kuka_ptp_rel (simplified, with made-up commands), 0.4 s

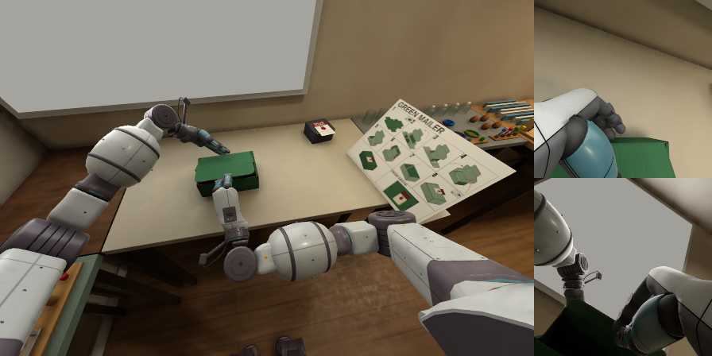R joints 58 29 -91 125 -67 -91 85, 558 60 149, 93 3 -38, 38 1 93, 0, tips 19 52 153, 30 66 155, 5 64 155. L joints 70 33 -46 81 83 -77 67, 773 67 109, -43 -78 -46, -70 -3 71, 79, tips 21 -8 153, 30 -108 155, 6 -108 154. Torso joints 504. Base. Head -10 50. Camera 175 -13 618, 63 -11 -77, -17 -98 0

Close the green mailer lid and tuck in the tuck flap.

R: PTP_REL {A1 0.47, A2 0.00, A3 1.15, A4 0.50, A5 1.13, A6 0.61, A7 -0.81}
R: GRIP(0.3)
L: PTP_REL {A1 0.01, A2 -0.02, A3 -0.01, A4 -0.06, A5 0.01, A6 0.00, A7 -0.03}
